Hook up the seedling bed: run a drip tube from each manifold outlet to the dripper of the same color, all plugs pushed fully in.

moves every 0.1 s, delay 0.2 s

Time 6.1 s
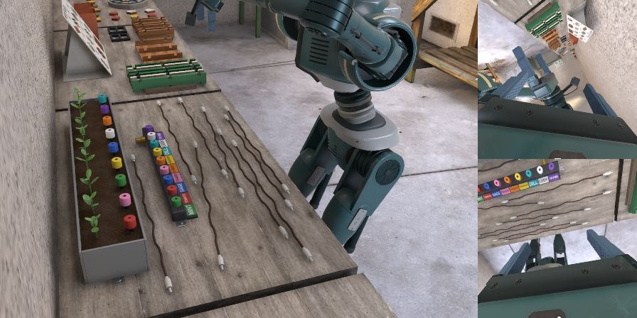C531 R477599607500600501468499595110e495556677 L470570581469529590421440492110e543558481

L465489469529470478500
L467499461528469477500
L470510456526469476500e506504494
L474521449525468475500e506505493
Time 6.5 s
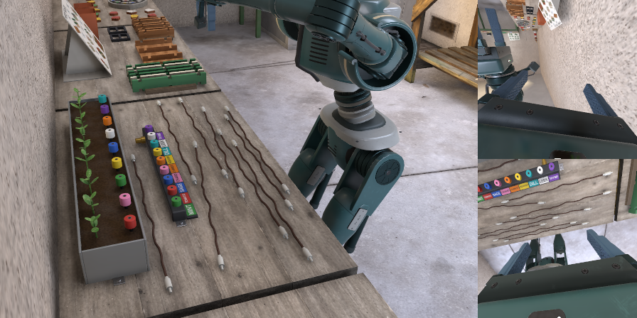C531 R477599607500600501468500595110e495556677 L455561572437505577424481438110e545559478

L477530441524466474500e505506492
L481534430525464473500e505510490
L488540423526464473500e506514488
L498547423526464472500e507516487
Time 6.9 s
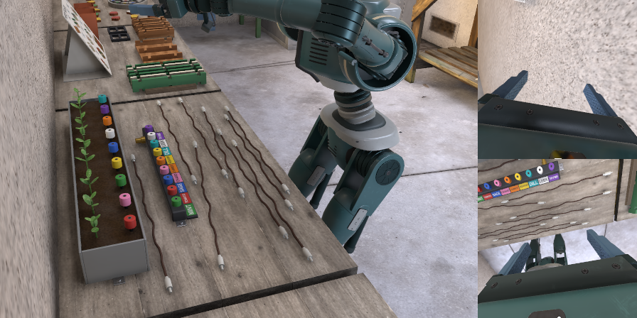C531 R477599607500600501468500595110e495556677 L444569550409510541465534413110e548561475

L509552429524465472500e506517488
L520554438521467472500e506515490
L530554447519469472500e506514491
L537551455517471473500e507513491
